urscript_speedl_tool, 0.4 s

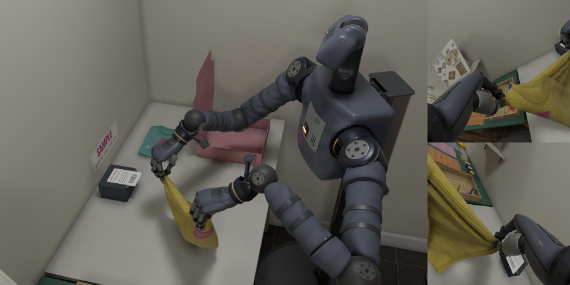R -173 1051 1108, -16 98 -9, -84 -18 -52, 0, tips 16 38 125, 22 53 127, 8 51 126, -13 47 122, -28 49 109. L -32 928 811, -27 96 0, 96 27 2, 0, tips 17 -39 124, 22 -53 126, 8 -50 125, -13 -47 122, -28 -49 109. Base. Camera 1264, 0 63 77, 100 0 0

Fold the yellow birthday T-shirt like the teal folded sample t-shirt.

speedl(in_tool([-0.090, 0.003, -0.160, -0.17, -0.08, 0.37]), a=5) # right
rq_move(255) # right
set_thumb([0.000, 0.000, 0.000]) # right
set_index([0.000, 0.000, 0.000]) # right
set_middle([0.000, 0.000, 0.000]) # right
set_ring([0.000, 0.000, 0.000]) # right
set_little([0.000, 0.000, 0.000]) # right
speedl(in_tool([0.007, -0.141, -0.045, 0.08, 0.01, 0.01]), a=5) # left
rq_move(253) # left
set_thumb([0.000, 0.000, 0.000]) # left
set_index([0.000, 0.000, 0.000]) # left
set_middle([0.000, 0.000, 0.000]) # left
set_ring([0.000, 0.000, 0.000]) # left
set_little([0.000, 0.000, 0.000]) # left
set_base([0.000, 0.000, 0.000])
